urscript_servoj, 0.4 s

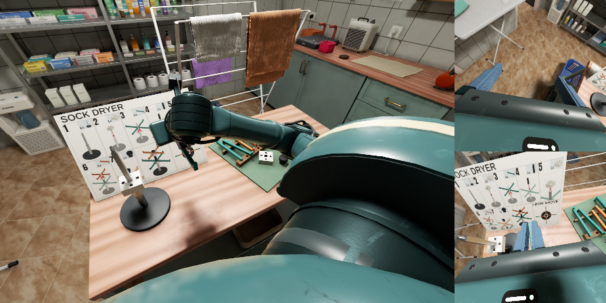R joints 45 44 -42 137 -156 108 63, 463 -218 258, 75 -15 -65, -19 -98 1, 8. L joints 59 121 -54 138 -108 44 47, 375 444 327, 76 14 -63, 18 -98 -1, 110. Torso joints 471. Base. Head -43 44. Camera 89 -57 554, 53 -50 -69, -69 -73 0
servoj([0.7932, 0.7684, -0.7328, 2.3917, -2.7274, 1.8772, 1.1073]) # right
rq_move(237) # right
servoj([1.0306, 2.1168, -0.9402, 2.4023, -1.8842, 0.7664, 0.8242]) # left
rq_move(0) # left
set_torso([0.471])
set_base([0.000, 0.000, 0.0000])
set_head([-0.7591, 0.7599])

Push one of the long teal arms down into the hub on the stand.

servoj([1.2043, 0.5646, -1.2441, 2.2883, -2.6490, 2.0087, 1.5355]) # right
rq_move(255) # right
servoj([1.0305, 2.1173, -0.9395, 2.4005, -1.8801, 0.7650, 0.8204]) # left
